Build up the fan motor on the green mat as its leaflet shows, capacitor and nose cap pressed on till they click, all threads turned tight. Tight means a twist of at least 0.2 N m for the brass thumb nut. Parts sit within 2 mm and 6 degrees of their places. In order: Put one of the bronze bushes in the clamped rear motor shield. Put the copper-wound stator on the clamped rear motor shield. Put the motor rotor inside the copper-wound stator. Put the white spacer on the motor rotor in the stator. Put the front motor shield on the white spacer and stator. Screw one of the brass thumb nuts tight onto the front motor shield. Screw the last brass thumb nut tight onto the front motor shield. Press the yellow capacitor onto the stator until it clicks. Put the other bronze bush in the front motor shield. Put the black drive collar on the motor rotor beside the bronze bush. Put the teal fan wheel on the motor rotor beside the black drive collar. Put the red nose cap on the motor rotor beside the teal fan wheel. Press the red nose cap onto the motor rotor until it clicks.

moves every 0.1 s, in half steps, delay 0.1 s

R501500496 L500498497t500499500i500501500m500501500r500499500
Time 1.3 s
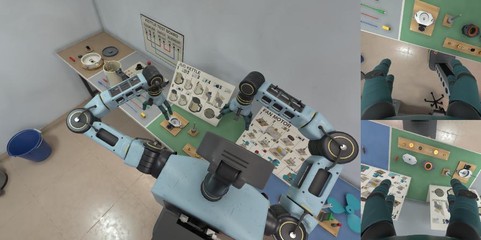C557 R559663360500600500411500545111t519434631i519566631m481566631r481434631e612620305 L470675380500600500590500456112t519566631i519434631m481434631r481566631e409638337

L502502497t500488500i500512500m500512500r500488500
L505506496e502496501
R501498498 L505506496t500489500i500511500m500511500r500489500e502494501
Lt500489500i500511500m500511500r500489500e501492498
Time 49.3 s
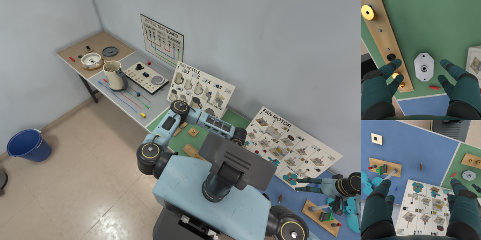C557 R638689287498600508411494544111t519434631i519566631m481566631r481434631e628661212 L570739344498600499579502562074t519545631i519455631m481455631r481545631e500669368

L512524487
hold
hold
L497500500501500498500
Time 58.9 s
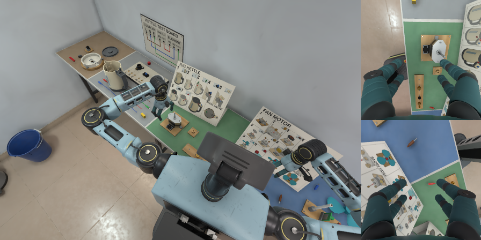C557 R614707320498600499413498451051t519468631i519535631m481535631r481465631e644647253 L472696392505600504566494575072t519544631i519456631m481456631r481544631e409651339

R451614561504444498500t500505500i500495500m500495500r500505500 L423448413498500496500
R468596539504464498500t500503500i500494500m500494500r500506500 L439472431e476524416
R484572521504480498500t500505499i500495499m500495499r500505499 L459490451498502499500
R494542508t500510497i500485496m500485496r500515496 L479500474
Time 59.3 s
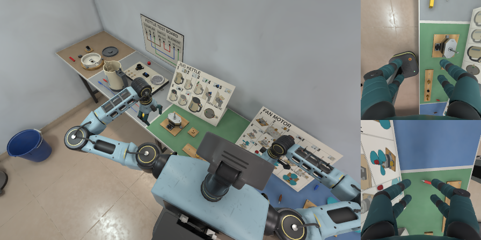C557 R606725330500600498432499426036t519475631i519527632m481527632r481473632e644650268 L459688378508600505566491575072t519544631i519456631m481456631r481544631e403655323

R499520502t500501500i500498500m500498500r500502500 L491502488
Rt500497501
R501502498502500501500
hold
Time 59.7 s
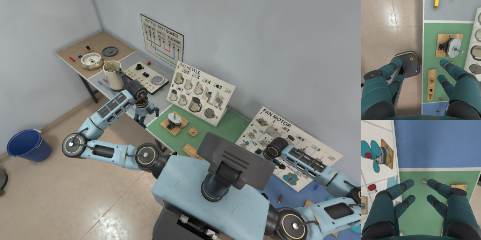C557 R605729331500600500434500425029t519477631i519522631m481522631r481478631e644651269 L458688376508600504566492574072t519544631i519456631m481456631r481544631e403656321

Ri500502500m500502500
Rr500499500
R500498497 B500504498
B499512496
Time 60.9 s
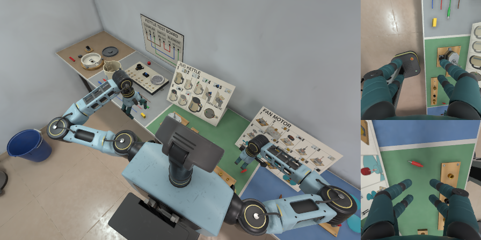C557 R580729336500600500428500430033t519475631i519525631m481525631r481476631e609651271 L436688393508600503572492569072t519544631i519456631m481456631r481544631e374655346

B495566477
B495566477
B494566477
B494564477
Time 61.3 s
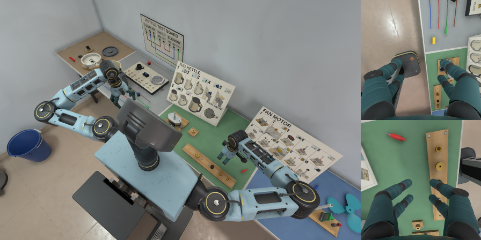C557 R558729343500600500423500436033t519475631i519525631m481525631r481476631e583651276 L419688410509600502577492564072t519544631i519456631m481456631r481544631e354655366

B495560478
B496556480
B496551482
B496545485
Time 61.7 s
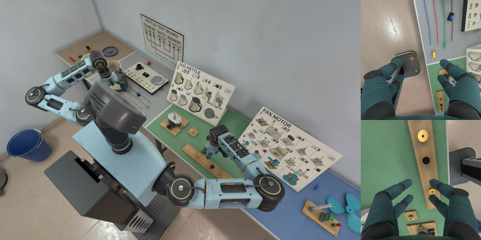C557 R539729350500600500420500441033t519475631i519525631m481525631r481476631e561651281 L404688426509600502581492559072t519544631i519456631m481456631r481544631e337655385

B496537487
B497529490
B498521492
B499512496
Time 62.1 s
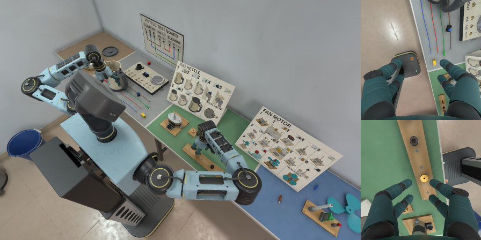C557 R527729354500600500417500444033t519475631i519525631m481525631r481476631e549651284 L396688435509600501583492556072t519544631i519456631m481456631r481544631e329655396

hold
hold
hold
hold
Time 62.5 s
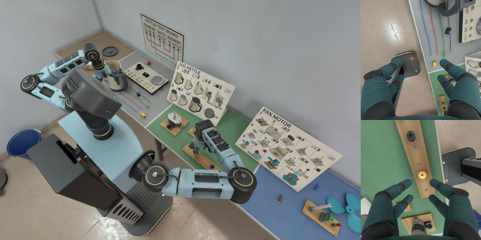C557 R527729355500600500417500444033t519475631i519525631m481525631r481476631e548651285 L395688436509600502583492555072t519544631i519456631m481456631r481544631e328655397

hold
hold
hold
hold
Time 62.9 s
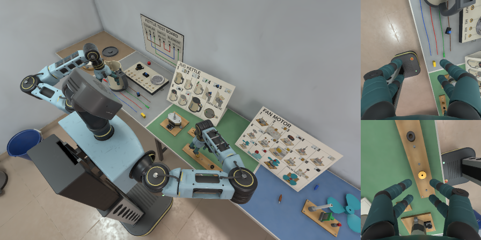C557 R526729355500600500417500444033t519475631i519525631m481525631r481476631e548651285 L395688436509600501583492555072t519544631i519456631m481456631r481544631e328655397

R496524499
R493548502
R489568504
R489572504
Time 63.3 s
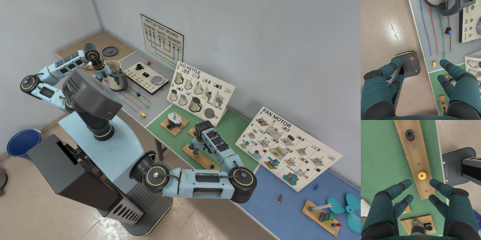C557 R526734355500600500417499444033t519475631i519525631m481525631r481476631e548654287 L395688436509600502583492555072t519544631i519456631m481456631r481544631e328655397

R490564503
R493552500
R496540499
R498532499
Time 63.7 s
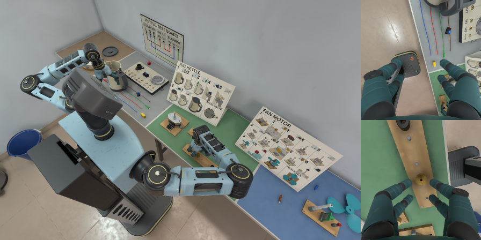C557 R524745356500600499417499444033t519475631i519525631m481525631r481476631e548658291 L395688436509600502583492555072t519544631i519456631m481456631r481544631e328655397

R500520497
hold
hold
hold
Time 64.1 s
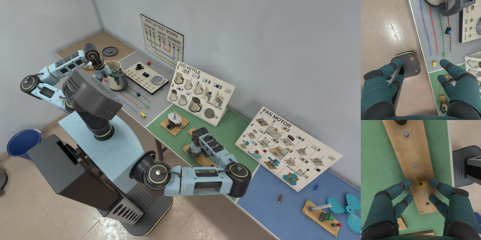C557 R524749356500600500417500444033t519475631i519525631m481525631r481476631e547659292 L395688436509600502583492555072t519544631i519456631m481456631r481544631e328655397

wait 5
Rt500505500i500495500m500495500r500506500
hold
Rt500506500i500495500m500495500
Rt500506500i500495500m500495500r500506500
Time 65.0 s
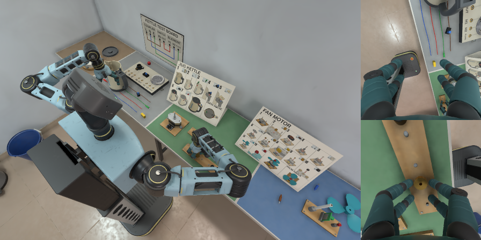C557 R524749356500600500417500444025t519479631i519521631m481521631r481480631e547659291 L395688436509600502583492555072t519544631i519456631m481456631r481544631e328655397

Rt500505500i500495500m500495500
Rt500503499i500496499m500496499r500504499
Rt500506497i500489496m500492497r500508496
Rt500510495i500483493m500487494r500513493
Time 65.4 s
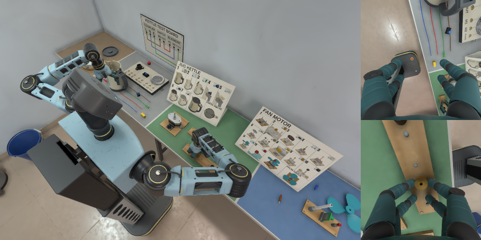C557 R524749356500600500417500444021t519482632i519520632m481516631r481485631e547659291 L395688436509600502583492555072t519544631i519456631m481456631r481544631e328655397

Rm500488495r500513494
Rt500511496i500483493m500490496
Rm500495498r500505499
hold
hold
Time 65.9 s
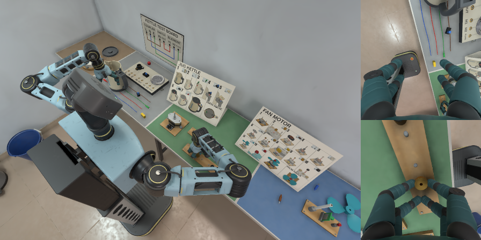C557 R524749356500600500417500444019t519483630i519518631m481507627r481494627e547659291 L395688436509600502583492555072t519544631i519456631m481456631r481544631e328655397

R498468499
R494436505501496498500e502472494
R476410532501484498500e503458520
R454402560500470500500
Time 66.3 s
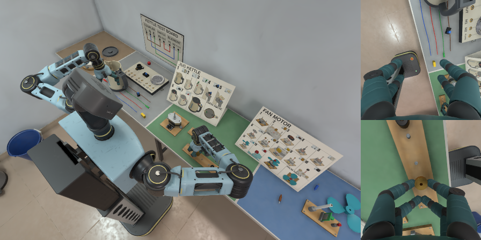C557 R523740358500600501419501442019t519483630i519518631m481507627r481495627e548656291 L395688436509600502583492555072t519544631i519456631m481456631r481544631e328655396

R434404590500458500500
R419412609499448502500
R411424621500442500500
R404432626500438500500e451474636
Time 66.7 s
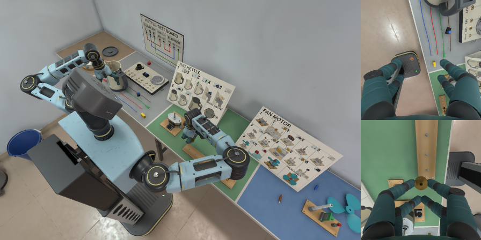C557 R510724376500600500439500421019t519483630i519518631m481507627r481495627e545650310 L395688436509600502583492555072t519544631i519456631m481456631r481544631e328655397

R403442627500438500500
R402450629502436501500
R401460631502436501500
R402472629503436500500e392506619
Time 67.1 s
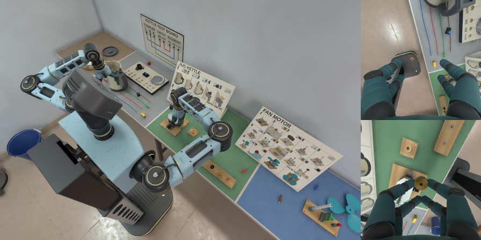C557 R493715399500600499474499403019t519483630i519518631m481507627r481495627e531648334 L395688436509600502583492555072t519544631i519456631m481456631r481544631e328656397

R413492617503444500500e389508599
R427514596504454501500
R454540560504470501500
R479556531506484499500
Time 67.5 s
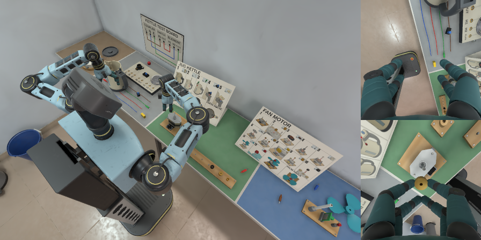C557 R479716417500600498504498400019t519483630i519518631m481507627r481495627e513651349 L395689436509600502583492555072t519544631i519456631m481456631r481544631e328655397

R497564510
R503560500
R502540497503500500500
hold
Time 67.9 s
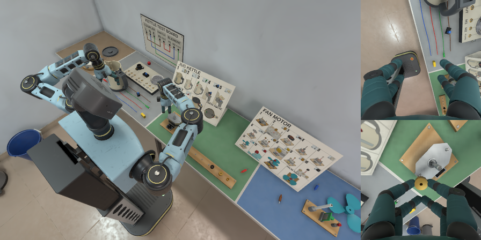C557 R478727418500600500507500400019t519483630i519518631m481507627r481495627e511657351 L395688436509600502583492555072t519544631i519456631m481456631r481544631e328655397

hold
hold
hold
hold
R503512500498500499500
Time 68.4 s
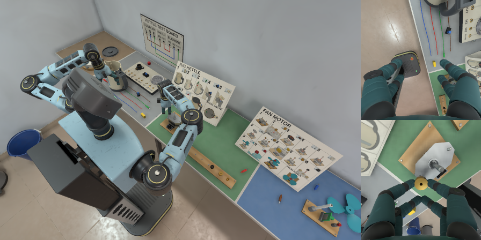C557 R478727418500600500507500400019t519483630i519518631m481507627r481495627e511657350 L395688436509600501583492555072t519544631i519456631m481456631r481544631e328655397

R503524500497500500500
R503532500
R501528498
R501518498
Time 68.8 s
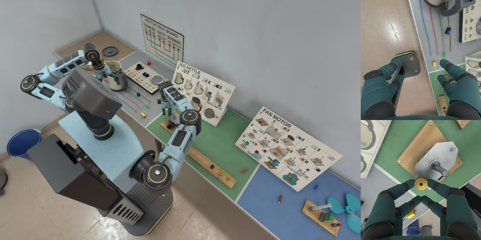C557 R479732419500600499507499400019t519483630i519518631m481507627r481495627e509660351 L395688436509600501583492555072t519544631i519456631m481456631r481544631e328655397

Rt500510497i500482493
hold
hold
hold
R502500504501544498500e491494506
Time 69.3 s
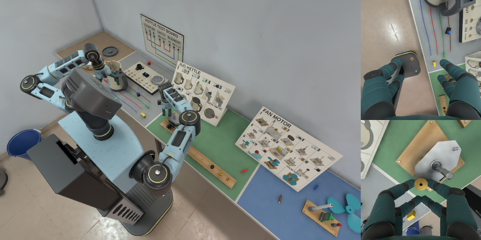C557 R478733419500600499507499400019t518483630i519518631m481507627r481495627e509660351 L395688436509600502583492555072t519544631i519456631m481456631r481544631e328655397

R504500511503586500500
R506500515503618500500
R509500514502620501500
R508500509502586501500
